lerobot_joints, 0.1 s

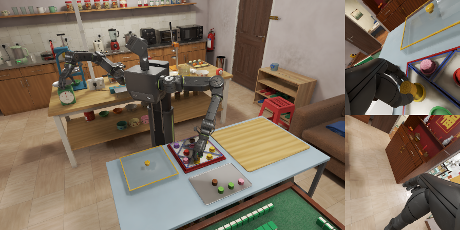R joints 52 117 -29 118 109 -69 13, 358 -440 400, 0 0 -100, 100 0 0, 81, tips 13 -10 103, 18 89 104, 3 90 105, -11 90 102, -24 88 86. L joints 74 109 -108 109 95 -20 -17, 333 508 65, 1 0 -100, -99 14 -1, 25, tips 13 -18 105, 20 -56 106, 5 -56 105, -8 -34 50, -18 -34 45. Torso joints 731. Base. Camera 1255 842 934, -76 -40 -50, -45 89 -4
{"right_j1.pos": 52.3, "right_j2.pos": 117.2, "right_j3.pos": -28.8, "right_j4.pos": 117.5, "right_j5.pos": 109.4, "right_j6.pos": -68.7, "right_j7.pos": 13.3, "right_grip.pos": 100, "right_thumb_x.pos": 12.5, "right_thumb_y.pos": -10.4, "right_thumb_z.pos": 103.3, "right_index_x.pos": 17.8, "right_index_y.pos": 89.0, "right_index_z.pos": 104.3, "right_middle_x.pos": 3.3, "right_middle_y.pos": 89.6, "right_middle_z.pos": 105.3, "right_ring_x.pos": -10.6, "right_ring_y.pos": 89.9, "right_ring_z.pos": 102.2, "right_little_x.pos": -23.7, "right_little_y.pos": 87.8, "right_little_z.pos": 85.8, "left_j1.pos": 73.8, "left_j2.pos": 109.2, "left_j3.pos": -108.2, "left_j4.pos": 109.2, "left_j5.pos": 95.1, "left_j6.pos": -19.9, "left_j7.pos": -16.6, "left_grip.pos": 31, "left_thumb_x.pos": 12.6, "left_thumb_y.pos": -18.4, "left_thumb_z.pos": 104.7, "left_index_x.pos": 20.3, "left_index_y.pos": -55.6, "left_index_z.pos": 106.0, "left_middle_x.pos": 5.1, "left_middle_y.pos": -56.4, "left_middle_z.pos": 105.0, "left_ring_x.pos": -8.0, "left_ring_y.pos": -34.3, "left_ring_z.pos": 50.0, "left_little_x.pos": -18.2, "left_little_y.pos": -34.1, "left_little_z.pos": 45.2, "t1.pos": 731.4, "forward.pos": 0.0, "left.pos": 0.0, "turn_left.pos": 0.0}

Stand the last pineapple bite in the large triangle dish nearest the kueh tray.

{"right_j1.pos": 52.3, "right_j2.pos": 117.2, "right_j3.pos": -28.8, "right_j4.pos": 117.5, "right_j5.pos": 109.4, "right_j6.pos": -68.7, "right_j7.pos": 13.3, "right_grip.pos": 100, "right_thumb_x.pos": 12.5, "right_thumb_y.pos": -10.3, "right_thumb_z.pos": 103.3, "right_index_x.pos": 17.8, "right_index_y.pos": 89.0, "right_index_z.pos": 104.3, "right_middle_x.pos": 3.3, "right_middle_y.pos": 89.6, "right_middle_z.pos": 105.3, "right_ring_x.pos": -10.6, "right_ring_y.pos": 89.9, "right_ring_z.pos": 102.2, "right_little_x.pos": -23.7, "right_little_y.pos": 87.8, "right_little_z.pos": 85.8, "left_j1.pos": 73.5, "left_j2.pos": 108.9, "left_j3.pos": -109.2, "left_j4.pos": 109.1, "left_j5.pos": 95.3, "left_j6.pos": -18.8, "left_j7.pos": -16.9, "left_grip.pos": 13, "left_thumb_x.pos": 12.7, "left_thumb_y.pos": -25.1, "left_thumb_z.pos": 103.9, "left_index_x.pos": 19.5, "left_index_y.pos": -50.9, "left_index_z.pos": 105.0, "left_middle_x.pos": 5.0, "left_middle_y.pos": -53.5, "left_middle_z.pos": 104.1, "left_ring_x.pos": -8.1, "left_ring_y.pos": -34.4, "left_ring_z.pos": 50.0, "left_little_x.pos": -18.1, "left_little_y.pos": -34.1, "left_little_z.pos": 45.0, "t1.pos": 731.5, "forward.pos": 0.1, "left.pos": -0.1, "turn_left.pos": 0.0}
